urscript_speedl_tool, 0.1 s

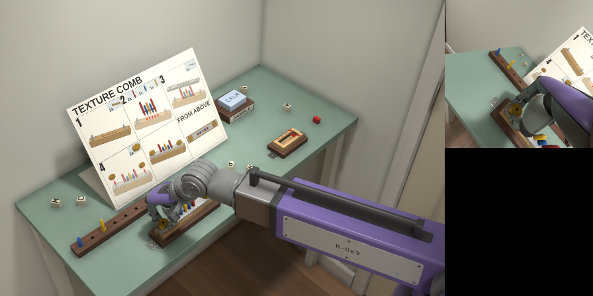R -146 972 782, 1 100 -1, -86 1 52, 20, tips 13 29 122, 24 64 123, 7 65 123, -8 29 69, -17 31 59. Base. Camera 1030, 0 68 74, 100 0 0

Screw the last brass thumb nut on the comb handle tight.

speedl(in_tool([0.000, 0.000, 0.000, -0.06, 0.05, 1.96]), a=5)
rq_move(240)
set_thumb([0.000, 0.000, 0.000])
set_index([0.000, 0.000, 0.000])
set_middle([0.000, 0.000, 0.000])
set_ring([0.000, 0.007, -0.013])
set_little([0.000, 0.000, 0.000])
set_base([0.000, 0.000, 0.00])
